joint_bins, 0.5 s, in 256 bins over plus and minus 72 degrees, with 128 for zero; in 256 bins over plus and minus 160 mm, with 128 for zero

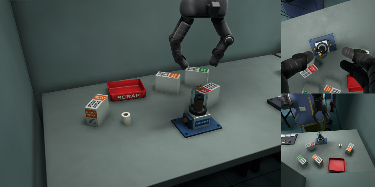R joints 130 15 -96 125 -69 34 150, 488 86 239, 0 0 -100, 59 81 0, 57, tips 0 -42 176, 15 37 177, -15 37 177. Torso joints 575. Camera 85 581 482, 70 -53 -48, -61 -79 -1

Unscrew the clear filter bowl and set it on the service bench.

125 136 124 133 127 123 138 110 128 128 128 128 129 128 128 129 128 129
